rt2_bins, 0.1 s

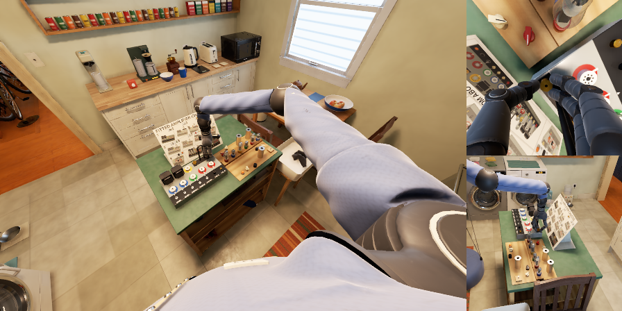R 889 -70 928, 0 -1 -100, -96 27 0, 16, tips 0 -19 177, 15 19 178, -15 19 178. Base. Head -17 49. Camera 150 -12 1736, 62 -20 -76, -29 -96 1

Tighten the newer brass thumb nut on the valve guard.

0 128 128 129 128 128 160 216 128 126 128 128 130 128 128 130 128 128 128 128 128 128
